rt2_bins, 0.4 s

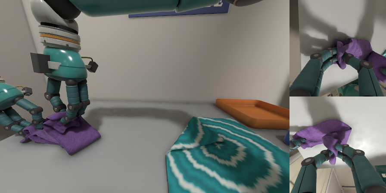R 383 211 93, -1 14 -99, -18 -97 -14, 1, tips 0 -18 145, 12 0 145, -12 1 146. L 415 373 25, 8 -48 -88, 16 -86 48, 0, tips 0 15 144, 12 -2 145, -12 -2 146. Base. Head 6 17. Camera 195 10 205, 95 10 -29, 10 -99 0

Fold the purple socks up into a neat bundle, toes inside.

0 147 162 118 142 120 178 255 128 128 128 128 128 128 128 128 128 128 128 128 126 128 129 255 128 128 128 128 128 128 128 128 128 128 128 128 128 128
